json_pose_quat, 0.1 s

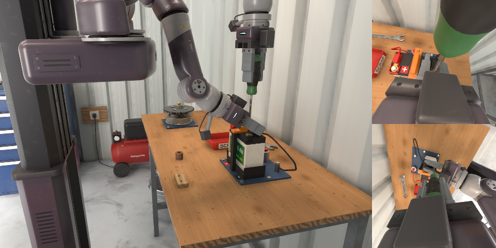R 398 -105 300, -1 -1 -100, -91 -42 1, 30. L 422 -104 155, 84 0 -54, 0 -100 -1, 21. Base. Camera 63 -733 395, 23 92 -31, 97 -24 -1
{"right": {"position": [0.398, -0.105, 0.300], "rotation": [0.007, 0.843, -0.539, 0.001], "gripper": 0.030}, "left": {"position": [0.422, -0.104, 0.155], "rotation": [0.004, -0.878, 0.003, -0.479], "gripper": 0.021}, "base": [0.000, 0.000, 0.000]}

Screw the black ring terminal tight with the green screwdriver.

{"right": {"position": [0.399, -0.105, 0.300], "rotation": [0.006, 0.956, -0.294, 0.003], "gripper": 0.000}, "left": {"rotation": [0.003, -0.877, 0.003, -0.480]}}
